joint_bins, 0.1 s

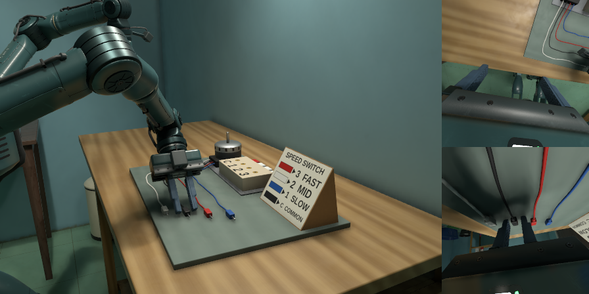R joints 115 5 -131 86 -75 95 -23, 471 -155 28, -1 -65 -76, 100 -1 -1, 24. L joints 146 45 -123 94 128 -99 41, 420 254 256, 0 0 -100, 0 -100 0, 110. Torso joints 243. Base. Camera 284 -840 354, 35 90 -27, 93 -38 -3

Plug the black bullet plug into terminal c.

128 128 128 128 128 128 128 1 128 128 128 128 128 128 128 255 128 128 128 128
